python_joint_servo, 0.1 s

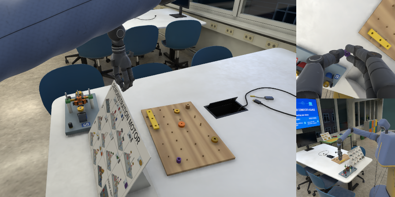R joints 110 30 -117 100 -73 13 -100, 791 -170 154, 1 -5 -100, -22 -97 5, 2, tips 0 -14 176, 15 8 177, -15 13 178. Torso joints 620. Base. Camera 123 -710 650, 71 42 -56, 51 -86 -1
arm.servo_j([1.923, 0.522, -2.049, 1.742, -1.273, 0.219, -1.739])
arm.gripper.move(0.002)
arm.move_thumb(0.000, -0.014, 0.176)
arm.move_index(0.015, 0.008, 0.177)
arm.move_middle(-0.015, 0.013, 0.178)
torso.move(0.620)
base.move(0.000, 0.000, 0.000)

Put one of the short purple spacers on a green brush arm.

arm.servo_j([1.973, 0.463, -2.071, 1.802, -1.237, 0.263, -1.630])
arm.gripper.move(0.000)
arm.move_thumb(0.000, -0.006, 0.173)
arm.move_index(0.015, 0.006, 0.176)
arm.move_middle(-0.015, 0.004, 0.175)
